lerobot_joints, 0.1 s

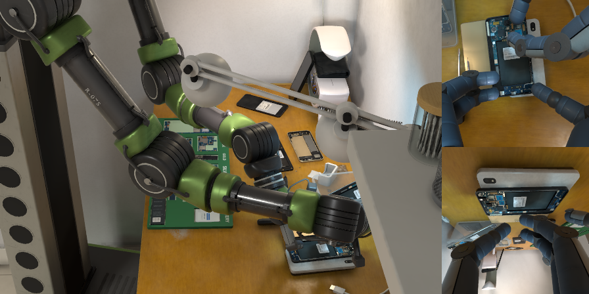R joints 12 32 62 51 -80 153, 649 -185 83, -28 55 -79, -90 -45 0, 12, tips 0 -15 145, 12 14 147, -12 14 147. L joints -44 25 74 5 -57 131, 581 -192 63, 44 14 -88, 15 -98 -8, 39, tips 0 29 129, 12 -27 131, -12 -27 130. Torso joints 578. Base. Camera 624 -1255 1054, -16 80 -58, 98 20 0
{"right_j1.pos": 11.8, "right_j2.pos": 32.3, "right_j3.pos": 61.8, "right_j4.pos": 51.3, "right_j5.pos": -80.4, "right_j6.pos": 153.4, "right_grip.pos": 9, "right_thumb_x.pos": 0.0, "right_thumb_y.pos": -14.9, "right_thumb_z.pos": 145.4, "right_index_x.pos": 11.5, "right_index_y.pos": 14.0, "right_index_z.pos": 146.9, "right_middle_x.pos": -11.5, "right_middle_y.pos": 13.7, "right_middle_z.pos": 146.9, "left_j1.pos": -43.9, "left_j2.pos": 25.4, "left_j3.pos": 74.3, "left_j4.pos": 4.9, "left_j5.pos": -56.6, "left_j6.pos": 130.6, "left_grip.pos": 31, "left_thumb_x.pos": 0.0, "left_thumb_y.pos": 28.6, "left_thumb_z.pos": 129.5, "left_index_x.pos": 11.5, "left_index_y.pos": -27.5, "left_index_z.pos": 130.7, "left_middle_x.pos": -11.5, "left_middle_y.pos": -27.4, "left_middle_z.pos": 130.3, "t1.pos": 577.7, "forward.pos": 0.0, "left.pos": 0.0, "turn_left.pos": 0.0}

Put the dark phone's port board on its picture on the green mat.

{"right_j1.pos": 11.8, "right_j2.pos": 32.3, "right_j3.pos": 61.8, "right_j4.pos": 51.3, "right_j5.pos": -80.4, "right_j6.pos": 153.4, "right_grip.pos": 9, "right_thumb_x.pos": 0.0, "right_thumb_y.pos": -14.7, "right_thumb_z.pos": 145.9, "right_index_x.pos": 11.5, "right_index_y.pos": 13.9, "right_index_z.pos": 147.4, "right_middle_x.pos": -11.5, "right_middle_y.pos": 13.8, "right_middle_z.pos": 147.4, "left_j1.pos": -43.8, "left_j2.pos": 25.4, "left_j3.pos": 74.3, "left_j4.pos": 5.0, "left_j5.pos": -56.7, "left_j6.pos": 130.5, "left_grip.pos": 31, "left_thumb_x.pos": 0.0, "left_thumb_y.pos": 28.7, "left_thumb_z.pos": 129.4, "left_index_x.pos": 11.5, "left_index_y.pos": -27.6, "left_index_z.pos": 130.6, "left_middle_x.pos": -11.5, "left_middle_y.pos": -27.5, "left_middle_z.pos": 130.2, "t1.pos": 577.7, "forward.pos": 0.0, "left.pos": 0.0, "turn_left.pos": 0.0}
